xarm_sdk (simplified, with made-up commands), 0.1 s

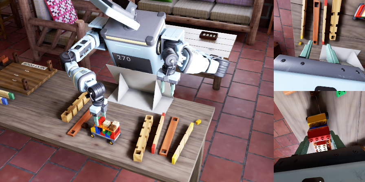R 526 -10 117, 0 0 -100, -100 7 0, 63. L 381 337 313, 0 -1 -100, -6 -100 1, 43. Base. Camera 1618 722 1244, -74 -34 -58, -40 92 -2
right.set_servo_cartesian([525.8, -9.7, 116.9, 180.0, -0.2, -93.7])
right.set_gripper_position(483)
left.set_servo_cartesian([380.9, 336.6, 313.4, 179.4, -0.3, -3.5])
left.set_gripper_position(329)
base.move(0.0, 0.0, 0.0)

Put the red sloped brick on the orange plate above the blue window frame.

right.set_servo_cartesian([524.7, -11.6, 99.9, 179.6, -0.5, -93.7])
right.set_gripper_position(408)
left.set_servo_cartesian([382.0, 336.6, 312.8, 179.4, -0.2, -3.5])
base.move(-0.2, 0.1, 0.0)
